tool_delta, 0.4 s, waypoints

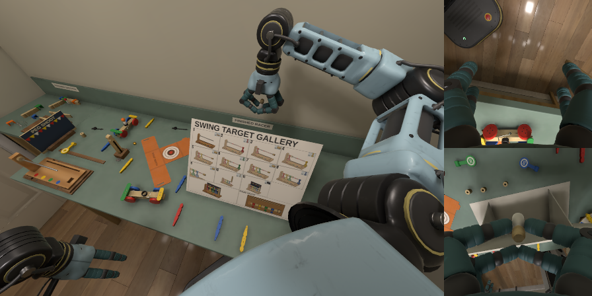R 118 322 420, 1 100 0, 88 -1 -48, 10, tips 19 -12 109, 19 13 109, -19 6 108, -19 -6 108. L -345 543 35, 0 100 0, -100 0 6, 105, tips 19 63 131, 19 -59 133, -19 -63 131, -19 64 131. Base. Head -32 50. Camera 619, 0 77 64, 100 0 0

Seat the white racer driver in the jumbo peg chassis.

R376419512501499481490t500503499i500496498m500498499r500502498 L500500500500500500500t500500500i500500499m500500500r500501500 B500500500
